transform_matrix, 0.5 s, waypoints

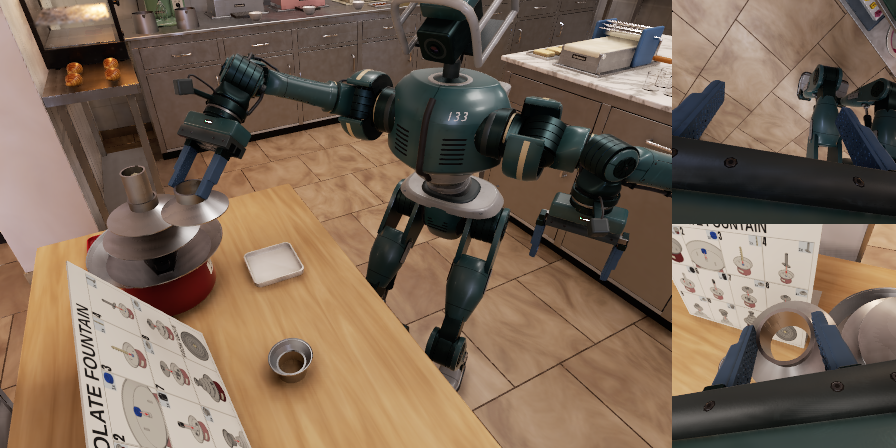R 647 -195 321, 76 4 -65, 5 -100 0, 53. L 279 359 151, 0 0 -100, 0 -100 0, 110. Base. Camera 1003 349 668, -66 -47 -58, -56 83 -2
right matrix: 0.644 0.054 0.763 0.647 0.032 -0.999 0.044 -0.195 0.764 -0.004 -0.645 0.321; gripper: 0.053
left matrix: 1.000 0.001 0.004 0.279 0.001 -1.000 -0.002 0.359 0.004 0.002 -1.000 0.151; gripper: 0.110
base: 0.000 0.000 0.000

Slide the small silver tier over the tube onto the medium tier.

right matrix: 0.639 -0.155 0.753 0.645 -0.103 -0.988 -0.116 -0.317 0.762 -0.004 -0.648 0.361; gripper: 0.049
left matrix: 1.000 0.001 0.000 0.280 0.001 -1.000 -0.001 0.359 0.000 0.001 -1.000 0.152
